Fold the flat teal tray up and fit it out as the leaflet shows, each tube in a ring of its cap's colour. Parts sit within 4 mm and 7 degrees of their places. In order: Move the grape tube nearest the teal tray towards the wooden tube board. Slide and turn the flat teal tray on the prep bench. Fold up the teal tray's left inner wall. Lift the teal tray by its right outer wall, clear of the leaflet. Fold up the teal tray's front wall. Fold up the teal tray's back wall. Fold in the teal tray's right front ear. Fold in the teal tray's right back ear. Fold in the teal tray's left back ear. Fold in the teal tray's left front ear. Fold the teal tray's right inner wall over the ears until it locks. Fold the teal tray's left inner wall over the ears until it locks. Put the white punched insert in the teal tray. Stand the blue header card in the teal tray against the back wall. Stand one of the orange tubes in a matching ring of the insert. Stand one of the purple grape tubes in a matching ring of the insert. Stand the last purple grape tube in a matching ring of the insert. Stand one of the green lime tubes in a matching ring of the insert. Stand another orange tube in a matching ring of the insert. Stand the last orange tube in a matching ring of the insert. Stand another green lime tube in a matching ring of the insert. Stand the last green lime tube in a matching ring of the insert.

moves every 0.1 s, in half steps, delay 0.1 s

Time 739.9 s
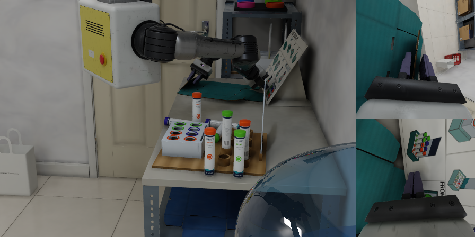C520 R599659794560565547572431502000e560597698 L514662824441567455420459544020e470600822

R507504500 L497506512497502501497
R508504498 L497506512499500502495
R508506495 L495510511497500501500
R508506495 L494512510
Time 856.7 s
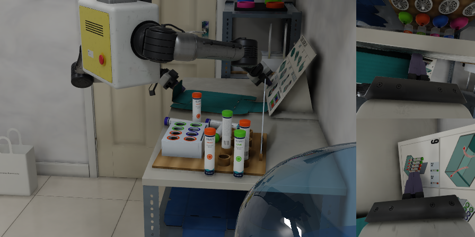C520 R603655795560564548572431502000e560599696 L504664790575561476530500595000e389646799

R526508485 L502502489e499518478
L502502489e500518477
R526508485 L500500488e500516477
L500500488499498502500e499516478
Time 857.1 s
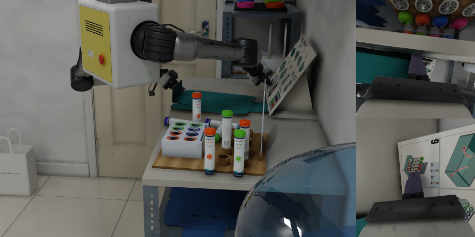C520 R603655795560564548572431502000e561599696 L504664789576562477529499596000e389650794

Le502516478
L502502489
L500502488498498499500e498510485
L497500489e496508488
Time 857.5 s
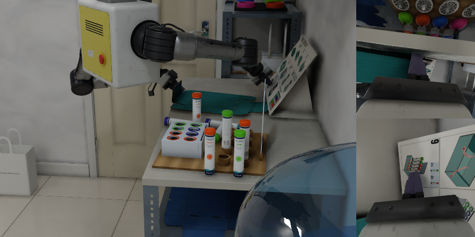C520 R603654795560564548572431502000e561598696 L504664788576562478528500596000e389652790

L500500488
L500500488
L500502488500498500500e498506487
L500502488e499512478
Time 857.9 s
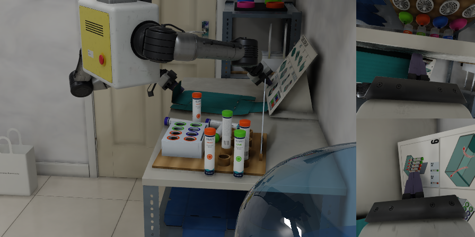C520 R603654795560564547572431502000e561599696 L503664787576561479527500596000e389654788

L498502487e501516475
L498500487e501514475
L498502487499500502500
L500500488
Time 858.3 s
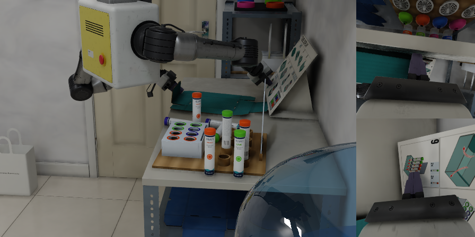C520 R603654795560564547572431502000e561598696 L502664786576561480526499597000e389656783

R525512487 L499502490497500501500
hold
L501500491
hold
